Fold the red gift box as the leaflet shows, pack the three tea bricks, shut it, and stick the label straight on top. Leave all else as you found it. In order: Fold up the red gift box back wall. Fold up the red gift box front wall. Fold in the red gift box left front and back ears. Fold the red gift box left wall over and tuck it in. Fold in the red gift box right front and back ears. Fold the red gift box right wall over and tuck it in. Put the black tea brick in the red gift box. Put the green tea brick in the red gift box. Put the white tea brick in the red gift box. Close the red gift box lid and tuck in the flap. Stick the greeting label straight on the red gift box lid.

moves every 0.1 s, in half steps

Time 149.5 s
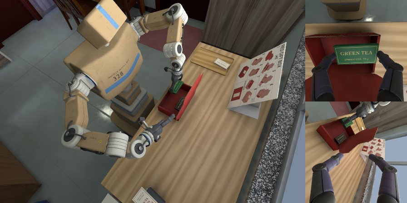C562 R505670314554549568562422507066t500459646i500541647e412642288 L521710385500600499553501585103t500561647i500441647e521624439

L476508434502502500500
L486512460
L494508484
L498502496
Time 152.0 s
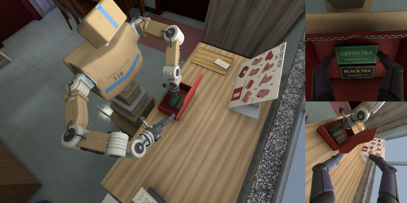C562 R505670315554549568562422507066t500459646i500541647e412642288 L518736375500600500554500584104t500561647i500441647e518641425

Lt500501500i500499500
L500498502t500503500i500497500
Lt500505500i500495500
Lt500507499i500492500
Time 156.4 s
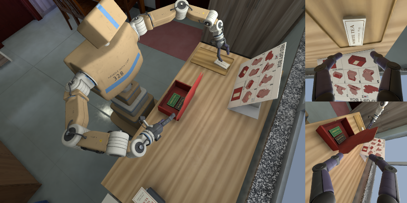C562 R505670315554550568562422507066t500459646i500541647e412642288 L617719453543581459569500572073t500545646i500456646e533648496

hold
R496498500
hold
hold
L496512500
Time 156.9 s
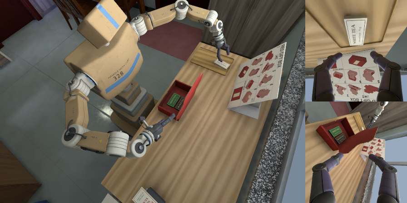C562 R505670315554550568562422507066t500459646i500541647e412642288 L617719453543581459569500572073t500545646i500456646e533648496

L496530500
L496548500
L496556500
L496552502
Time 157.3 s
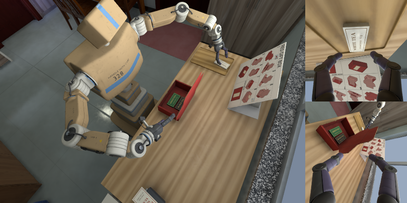C562 R505670315554550568562422507066t500459646i500541647e412642288 L617728453542581459569500572073t500545646i500456646e533653494

L496540502
L496528500
L496520500
L496510500
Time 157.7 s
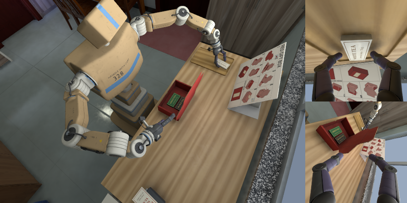C562 R505670315554550568562422507066t500459646i500541647e412642288 L617736453542581459570500572073t500545646i500456646e534658493

hold
hold
Lt500496500i500505500
hold
Lt500496500i500505500
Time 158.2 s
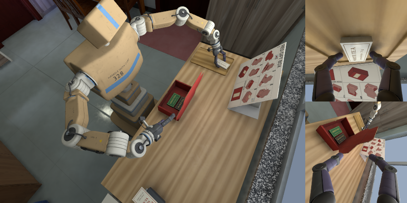C562 R505670315554550568562422507066t500459646i500541647e412642288 L617736453543581459569500572067t500542646i500459646e534658493

Lt500495500i500505500
Lt500495500i500505500
Lt500495500i500505500
Lt500495500i500505500
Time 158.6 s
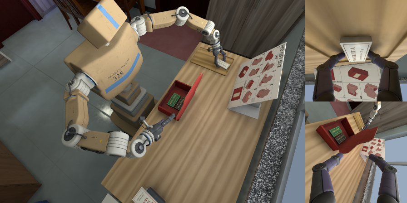C562 R505670315554550568562422507066t500459646i500541647e412642288 L617736453543581459569500572057t500537646i500464646e534658493

Lt500495499i500505500
Lt500499499i500501500
Lt500489498i500516497
Lt500478494i500533490
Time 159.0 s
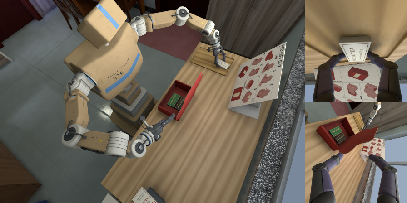C562 R505670315554550568562422507066t500459646i500541647e412642288 L617736453543581459569500572051t500534646i500467646e534658493

Lt500469490i500543482
hold
Lt500469489i500543481
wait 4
L496494500
hold
hold
hold
L496476500
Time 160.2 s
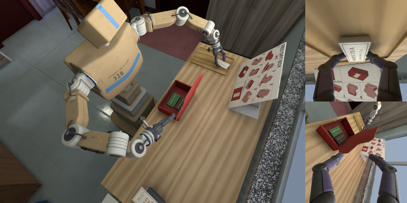C562 R505670315554550568562422507066t500459646i500541647e412642288 L617736453543581459569500572049t500533646i500467646e534658493

L494458500
L482440494500502502500
L464438486502504504500
L432446468504506506500
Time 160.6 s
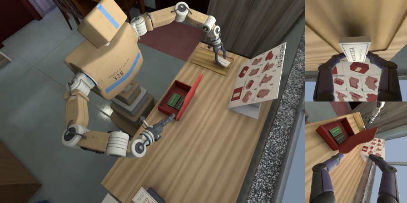C562 R505670315554550568562422507066t500459646i500541647e412642288 L614727452541581459570500571049t500533645i500467646e532652497

L400460451504506508500
L382470443502504508500e480474538
L376472441
L378474439496502502500
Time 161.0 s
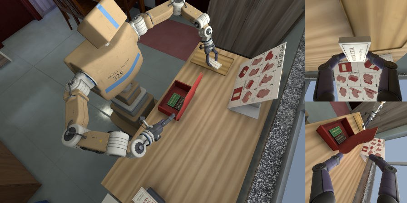C562 R505670315554550568562422507066t500459646i500541647e412642288 L592720441537584460572501570049t500533645i500467646e528647507

L378474437494500500500
L380472435494498500500
L380472433494498498500e506480484
L382472431496498500500
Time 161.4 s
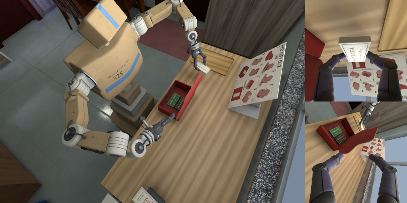C562 R505670315554550568562422507066t500459646i500541647e412642288 L568715428539581457571503571049t500533645i500467646e526645509

L385474427496498502500
L393478419498500504500
L399480409500500506500e529442372
L407482399502494506500
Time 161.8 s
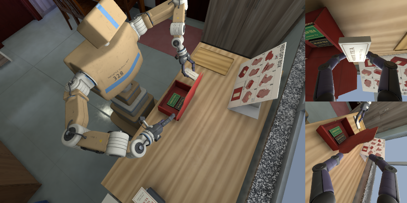C562 R505670315554550568562422507066t500459646i500541647e412642288 L546711411538581456570505571049t500533645i500467646e532636491

L417482391504490502500
L425482383504484500500
L429482382502482496500e445454308
L439488392502482494500e421456333
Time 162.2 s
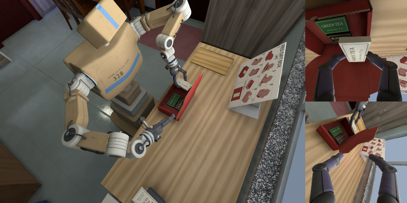C562 R505670314554550568562422507066t500459646i500541647e412642288 L532708389543582463562503578049t500533645i500467646e527624453

L447492402502482494500e415472357
L462502430500486496500e431490402
L476510458498492496500e450498438
L490508484e474500470
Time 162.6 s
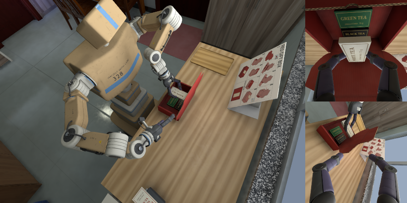C562 R505670314554549568562422507066t500459646i500541647e412642288 L524709373549581468554500584049t500533645i500467646e512620430

hold
L500498502500500500500
hold
hold
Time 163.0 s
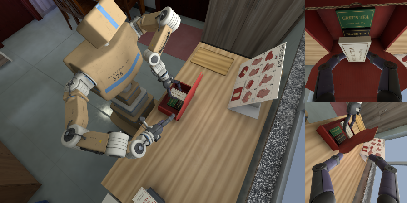C562 R505670315554550568562422507066t500459646i500541647e412642288 L523709372550581469554500584049t500533645i500467646e511620429

hold
L498496504
R498496506
R500496508
hold
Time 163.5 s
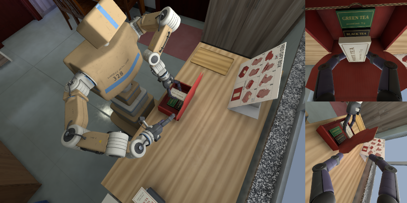C562 R505670315554550568562422507066t500459646i500541647e412642288 L523709372550581468554500584049t500533645i500467646e511619429

hold
hold
L500514504
L498532504
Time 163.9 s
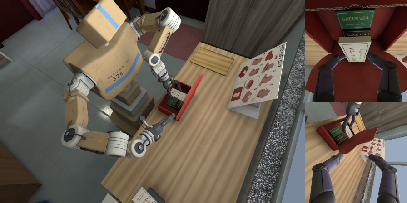C562 R505670315554549568562422507066t500459646i500541647e412642288 L523711372550581469554500584049t500533645i500467646e511620429

L498554502
L498566502
L500570502
L498564504
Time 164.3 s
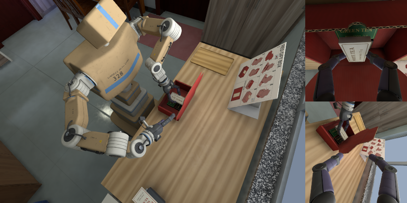C562 R505670315554550568562422507066t500459646i500541647e412642288 L523725372550581469554500584049t500533645i500467646e513630424

L498546504e502536486
L498530504e498520490
L500520502e500516494
L498514502t500477494i500535488
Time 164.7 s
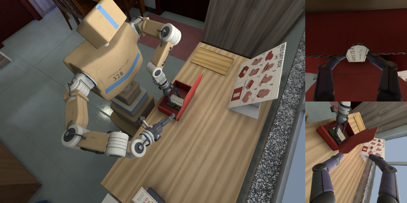C562 R505670315554549568562422507066t500459646i500541647e412642288 L523732372550581468554500584049t500533645i500467646e512635421

L498510504t500492499i500513498
Lt500501500i500499500
Lt500503500i500497500
Lt500504500i500495500
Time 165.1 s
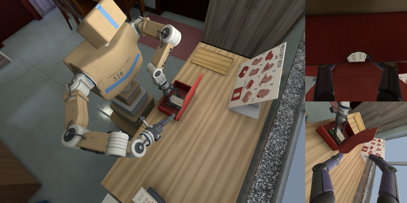C562 R505670315554549568562422507066t500459646i500541647e412642288 L523733372550581468554500584055t500536646i500464647e513637421

Lt500507500i500493500
hold
Lt500503500i500497500
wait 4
L502498504
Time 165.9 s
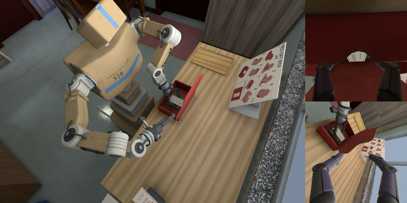C562 R505670315554549568562422507066t500459646i500541647e412642288 L523733372550581468554500584066t500542646i500459647e513637421

hold
hold
L500498504
hold
L498496504
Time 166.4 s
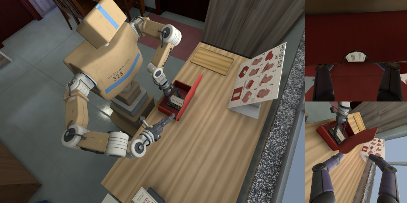C562 R505670315554549568562422507066t500459646i500541647e412642288 L524733372550581468554500584066t500542646i500459647e513637421

R498496504 L498482502
R498494504 L498466502
R498492504 L500452504
R498490504 L498446504
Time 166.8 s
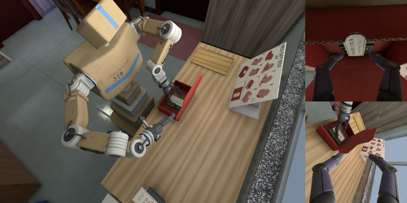C562 R505669315554549568562422507066t500459646i500541647e412642288 L523726372550581468554500584066t500542646i500459647e513633423

R498488504 L498442502
R498488504 L500442502
R498486504 L500442504498498506500
R500484504 L502446506494498514500e518464546
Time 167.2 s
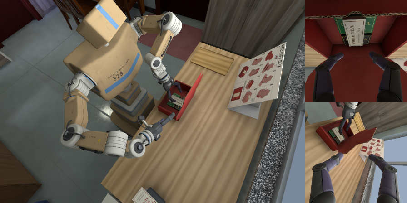C562 R505667315554549568562422507066t500459646i500541647e413641288 L523715372548582468553502585066t500542646i500459647e513625428

R500484506 L506456508486496532500
R498482506 L512466514476494552500
R498482504 L516470518470492564500
R500482504 L518462520470492566500
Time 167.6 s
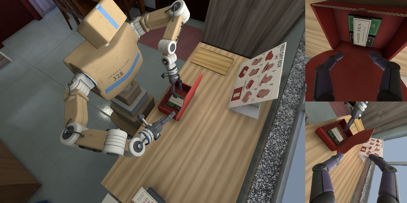C562 R505664315554550568562422507066t500459646i500541647e413639289 L525708374519587455543534584066t500542646i500459647e526624449

R498484504 L522438526468492568500
R496486504 L526412534468492570500e529534642
R498486504 L530394544468494570500
R498488504 L534388548468494568500
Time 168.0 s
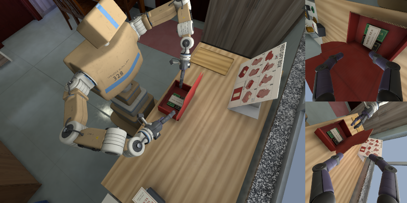C562 R505662315554550568562422507066t500459646i500541647e413637289 L530690381483576437514565574066t500542646i500459647e533631478

R498490502 L534394546470494566500
R498492502 L528406538472494558500
R498492502 L520426528478496544500
R496494502 L512450520486498530500
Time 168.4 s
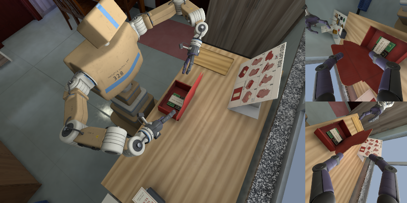C562 R505660315554550568562422507066t500459646i500541647e414636290 L534672388463553424486577562066t500542646i500459647e532638493

L504474510494500518500
L500490504498500508500
hold
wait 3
L496498500
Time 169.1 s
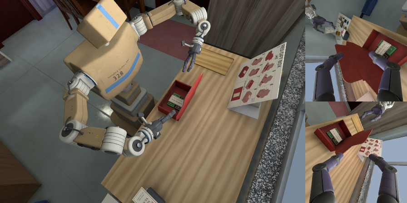C562 R505660315554550568562422507066t500459646i500541647e414636290 L535670388460550423481578560066t500542646i500459647e532639494

R496498500 L496498498
hold
hold
hold
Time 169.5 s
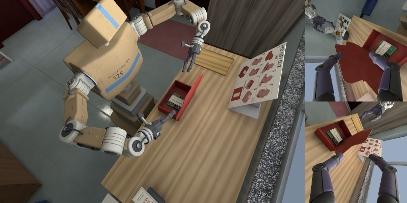C562 R505660315554550568562422507066t500459646i500541647e414636290 L535670388460550423481578560066t500542646i500459647e532639493

B501504500
B503515501
B505530503
B507541504
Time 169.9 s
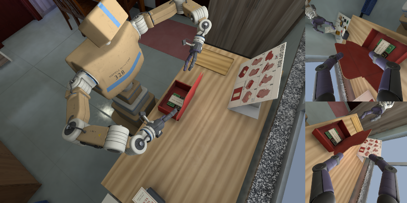C562 R509660318554549568562422507066t500459646i500541647e419636294 L538670392460551423482577561066t500542646i500459647e536639498

B507541504
B505532503
B503516501
hold
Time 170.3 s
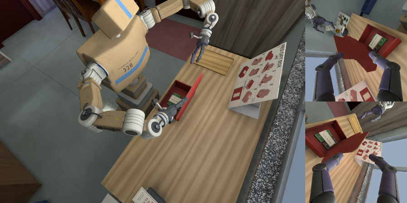C562 R520660331553550568563422508066t500459646i500541647e428636303 L549670404460550423480578560066t500542646i500459647e544639509

hold
hold
hold
hold
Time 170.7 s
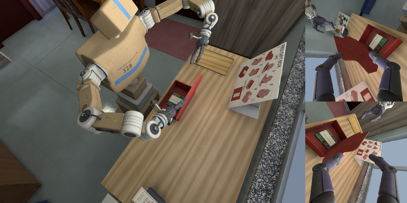C562 R519660330553550569562422508066t500459646i500541647e428636304 L548670403461550423481578560066t500542646i500459647e544639509

hold
hold
R496508502 L510496492
R496520502 L526496484
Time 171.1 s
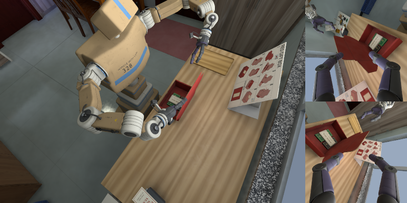C562 R519661330553550569562422508066t500459646i500541647e428636303 L549670403461550423481578560066t500542646i500459647e544639508

R498534502 L544498472
R498540500 L550498466
R498536500 L544498468
R498524498 L530498476
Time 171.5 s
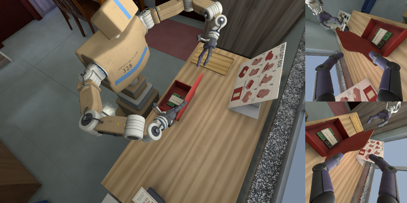C562 R519669329553550569562422508066t500459646i500541647e427641302 L559670397460550423481577560066t500542646i500459647e546637497

R498510500500500500500 L514498488
L504498498
hold
R498498504
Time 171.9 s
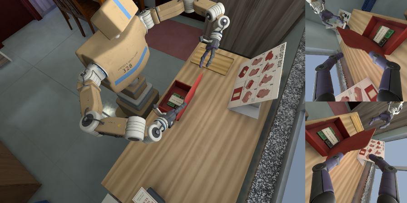C562 R519670329553550569562422508066t500459646i500541647e427642302 L561670395460550423481577560066t500542646i500459647e547637494

R500500504 L496498498
R506508514 L490506486
R516516526 L482514472
R526524540 L476524460
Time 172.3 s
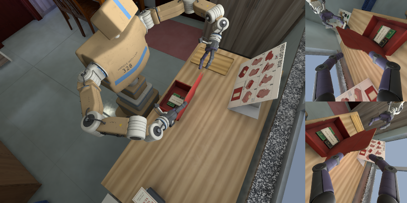C562 R521672332553550569562422508066t500459646i500541647e429643302 L560672392461550423481577560066t500542646i500459647e547638493

R532530546 L472528452
R528524540494494496500 L474524456498506494500
R520514532484484490500 L478516466496514484500
R510504522474474482500 L484506478494524472500
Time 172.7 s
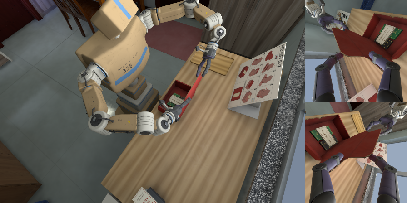C562 R527678339551551569560421515066t500459646i500541647e435646304 L555677383459551424487579560066t500542646i500459647e548640486

R502498516466468476500 L488500490492532460500
R492500512464466470500 L486500500490534454500
R486504514464466468500 L482502506486534454500
R482508516464468466500 L480506508484532454500
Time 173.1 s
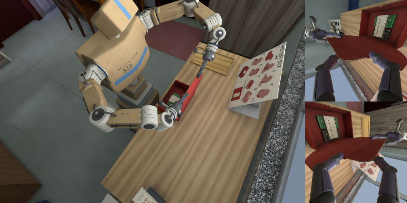C562 R527678342546558567536419545066t500459646i500542646e437640306 L552678382459558430525581553066t500541646i500459647e546635482

R484510516464468468500 L480508508484532454500e492474504
R486514518458470478500 L480512506496528452500
R488518520450474488500t500498500 L480516504506526450500
R490518518444482494500i500498500 L482516504516520448500
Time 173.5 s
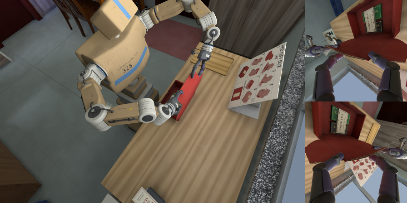C562 R524681344544568558512431572066t500460646i500542646e435635307 L549681383466568436560569541065t500540646i500459647e544627482

R488514514444488498500t500497500e518440534 L484512506520514448500t500502501
R486504508446498508500 L488504510528502454500
R484496502446508516500t500497500i500497501 L494496514536492458500t500503500
R486494496446510516500 L498492514536490458500
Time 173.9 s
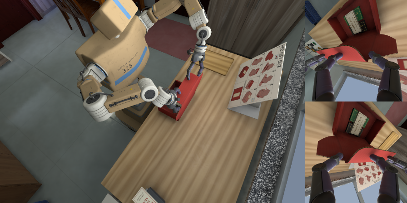C562 R521683345539587530511463592070t500458646i500544646e439623315 L547683385489587452579537549068t500541647i500457647e535614474

R488494490448502514500t500501500i500497500 L502492512534496458500t500502500i500503500
R494498488454484510500t500507499i500488499 L508496510528514462500t500497500i500504500
R500500484458468506500t500515498i500478497 L514500506524532466500t500493499i500510499
R506510480474458506500t500520496i500469494 L520510504518542478500t500488498i500516498
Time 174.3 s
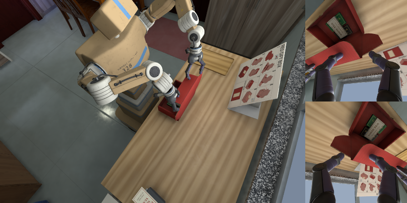C562 R520683342532595503503495600058t500464645i500538646e444614327 L550683388510595470589505546064t500539646i500459647e525606463

R508518476490458510500t500494501i500503501 L522516502514542492500t500502500i500499500e506522468
R508526480504478514500i500514502 L522522500510522508500e518538466
R508524488512508516500i500522503 L514522498510494518500i500491501e512540460
R506518500514532516500i500518502 L504514498508470520500
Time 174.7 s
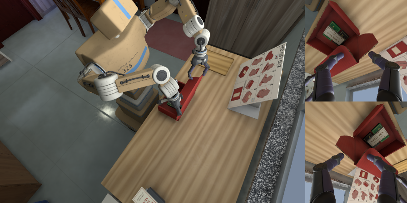C562 R522687338523597507489495599063t500459646i500539646e450616331 L554687388503597477595504532065t500541646i500459646e526611457

R502508506514546512500t500499500i500511501 L496508498506454518500
R498502510514554508500 L490502500500446516500
R494500512514558502500i500498500e500508492 L488500500496442514500i500501500
R496496518514558500500i500493500e490502486 L482498496494440512500i500503500
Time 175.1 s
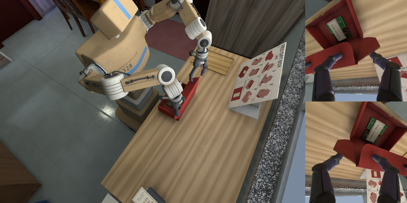C562 R522688339520598509525486596076t500458646i500550647e453618332 L553687387499597478577515562070t500542646i500456646e528614455

R498496528514556498500i500491500e492504486 L476498490494442510500
R510498540508542496500i500491500 L468498476494456506500i500504501
R520500550502526494500t500504500i500493500 L462500462494472500500t500496500
R518500546498506492500t500506500i500497500 L464502464494492494500
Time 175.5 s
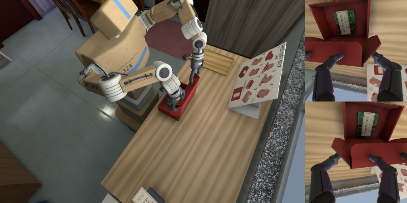C562 R524687346524597508551480584069t500453646i500539647e452618332 L548687383503597475555520581070t500546646i500460647e529615455

R510502534494494490500t500508500 L472500476492504490500t500493500
R504502518496492492500t500508500 L484500490494506494500t500493500i500499500
Rt500508500i500502500 Lt500492500i500498500
Ri500503500 L494500496498502500500t500491500
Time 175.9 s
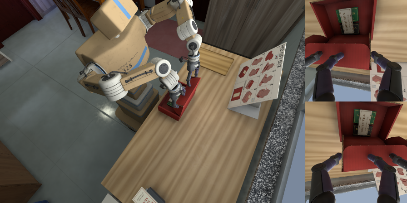C562 R525688349528596506548481585065t500456646i500538646e452618332 L545687381507596472557519580069t500545646i500460647e528615455

Lt500490500
Rt500508499i500503500
R498500506500496498500 L492500498t500489500
R486506514500494498500t500508499i500501500 L480506506498504500500
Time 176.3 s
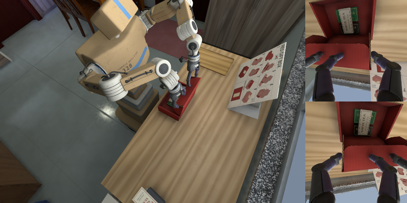C562 R525688349528596505548481586067t500457646i500541646e452618331 L545687381508596472558519580069t500545646i500459647e528615455

R472512524498492496500 L464514514498508498500t500488500
R458520534496490496500t500508500 L450522524498512494500t500488499
R450528540494488496500 L442530530496514494500t500488499e516500530
R448532540494486496500 L440534530496514494500t500488499
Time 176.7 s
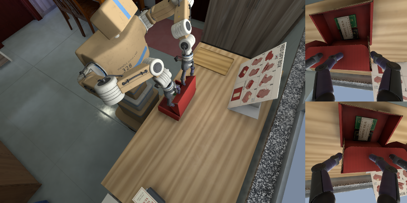C562 R517691354530595503543483589068t500457646i500542646e449619327 L538691386510595471563516576069t500543646i500458647e531614460

R450536540494486496500t500509500 L442538528498512492500t500488499
R456544536492490494500 L448544524498510490500t500488499
R458552534492492494500e508514498 L450552520498510490500
R462556534490492494500 L454556518496508490500
